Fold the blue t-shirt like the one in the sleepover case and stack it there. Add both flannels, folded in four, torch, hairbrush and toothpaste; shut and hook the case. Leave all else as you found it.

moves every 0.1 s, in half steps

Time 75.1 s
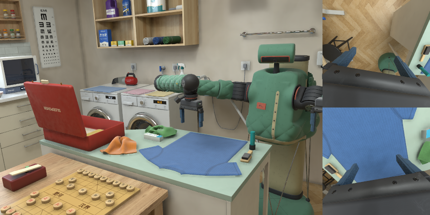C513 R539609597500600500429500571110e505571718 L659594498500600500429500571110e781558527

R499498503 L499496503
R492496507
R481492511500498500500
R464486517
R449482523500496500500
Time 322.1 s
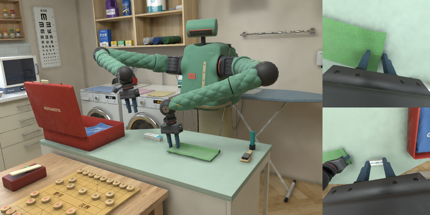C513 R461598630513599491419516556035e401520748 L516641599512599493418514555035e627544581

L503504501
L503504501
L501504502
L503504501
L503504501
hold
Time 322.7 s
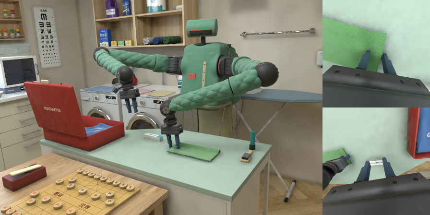C513 R461598630513599491419516556035e401520748 L516642599511599492418514555035e627545581

hold
L503504501500500500497
hold
L504504500
L503504501500500500497
hold
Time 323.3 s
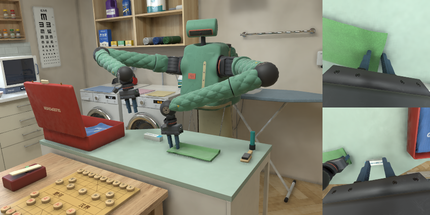C513 R461598630513599491419516556035e401520748 L516642598511599492418514555030e627545581

L503502501500500500497
hold
L501504502500500500497
hold
L501504502500500500497
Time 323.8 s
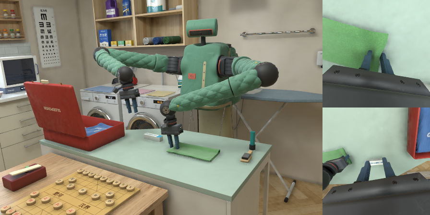C513 R461598630513599491419516556035e401520748 L516642598512599492418514555025e627545581

hold
L501502502501500502497
hold
L503504501501500502497
hold
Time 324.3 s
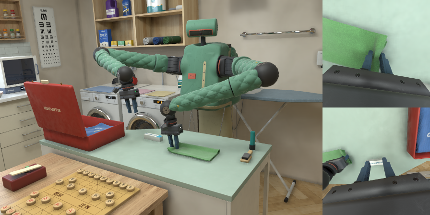C513 R461598630513599491419516556035e401520748 L516642598512599492418514555022e627545581

L503504501500500500497
L504502500
L504502503500500500497
L504504503
L503504501501500502497
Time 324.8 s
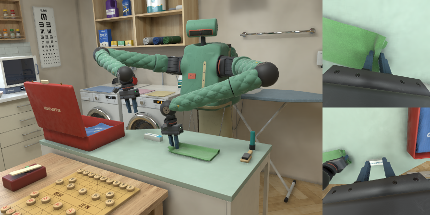C513 R461598630513599491419516556035e401520748 L517642598512599492418515555018e628545581

hold
L503504501501500502497
L504502500
L503502501500500500497
L503504501
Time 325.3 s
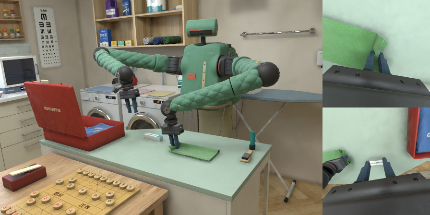C513 R461598630513599491419516557035e401520748 L517642598512599492418514555014e628545581

L503504501500500500497
L504502500
hold
L504504500
hold
L505502502
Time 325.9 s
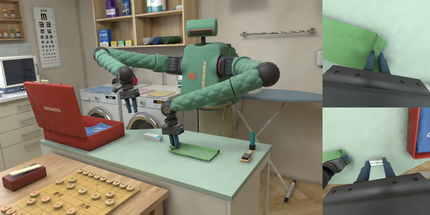C513 R461598630513599491419516556035e401520748 L517642598512599492418514555013e629545581

hold
L504504500
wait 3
L503504501500502500494
hold
L504502503500500500500
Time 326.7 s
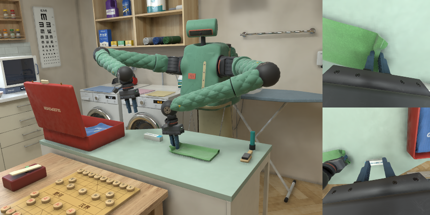C513 R461598630513599491419516556035e401520748 L518642597512599492418514555011e629545581

hold
hold
L501504502500500500496
hold
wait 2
L504496500
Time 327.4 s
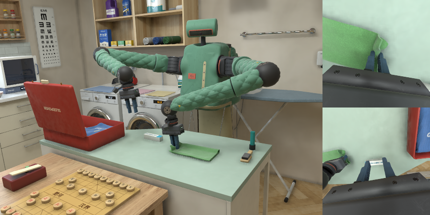C513 R461598630513599491419516556035e401520748 L518642597512599492418514555011e629545581

L506488499503502501500
L510480497
L513468495501500502500
L518458490
L523454488502500504500
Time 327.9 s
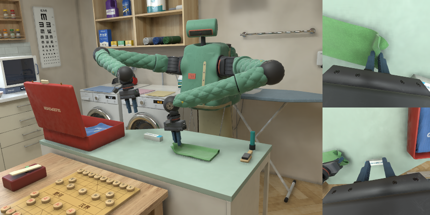C513 R461598630513599491419516556035e401520748 L520636596511599493418513555011e634543581

L525456487e529484503
L525460484503500505500e531486503
L525460484504500507500
L529462482508500510500
L529466482508500511500
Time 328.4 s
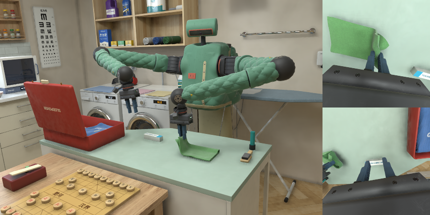C513 R461598630513599491419516557035e401520748 L528625590504600498417505556011e647539583

L530466479510500515500
L532472480511500517500
L532478480511500517500
L534484479512500518500
L534486479513500520500
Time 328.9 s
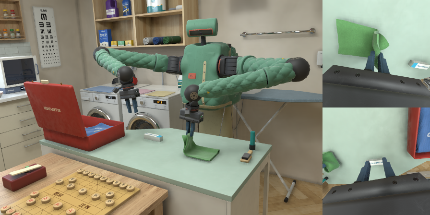C513 R461598630513599491419516556035e401520748 L535620585490599507418488556011e665542587

L531490481512500518500e547514515
L527492483510500515500
L518494488507500512500
L514494492505500509500
L508496498
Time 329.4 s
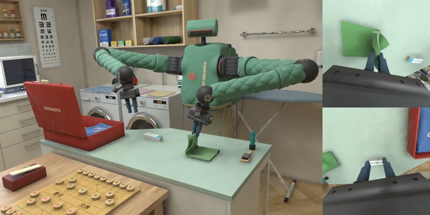C513 R461598630513599491419516557035e401521748 L542619580477596516420472554011e678545591

hold
hold
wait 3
L498496505
hold
hold
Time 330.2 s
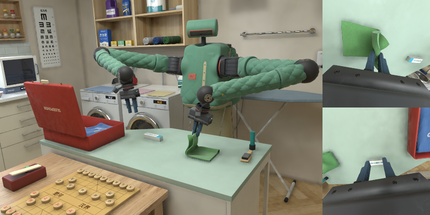C513 R461598630513599491419516556035e401521748 L542619581477596516420472554011e678545591

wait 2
L502496499502500504500
L505498497503498505500
L511502494505498509500
L517508493507500512500
L521514488509500516500
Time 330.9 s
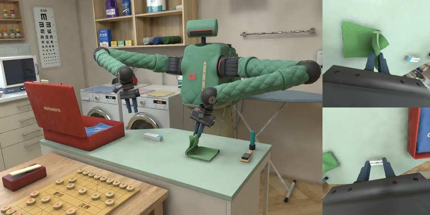C513 R461598630513599491419516556035e401521748 L544620579471594519422466552011e683547593

L525520487510500518500
L525522487511500517500
L523520488510500515500
L523522488509500513500
L521522488508500514500
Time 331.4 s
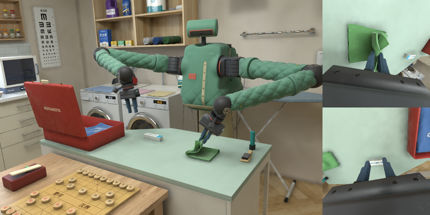C513 R461598630513599491419516557035e401521748 L550625575460587527427451549011e692553598

L520522487508500514500
L523522488507500512500e507514505
L521522488508500510500
L521520488508500510500
L518518490505500509500
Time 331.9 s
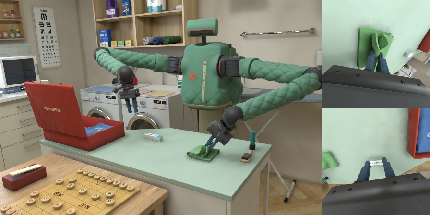C513 R461598630513599491419516557035e401520748 L556632571450580534434439544011e697557601

L514514492504500507500
L511510494503500505500
L506506499502500504500
L503500501
hold
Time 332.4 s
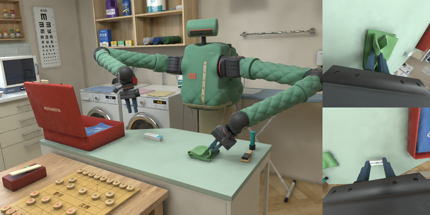C513 R461598630513599491419516557035e401520748 L558636569446576536437436543011e699559602

hold
hold
L499496503500500500517
hold
hold
hold
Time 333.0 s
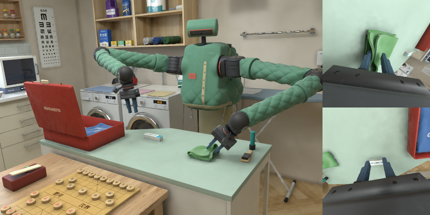C513 R461598630513599491419516557035e401520748 L558636569446576536437436543028e699559602

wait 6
L506494499
L515490494
L521484488
L526478486498502501500
L534470484497508504500
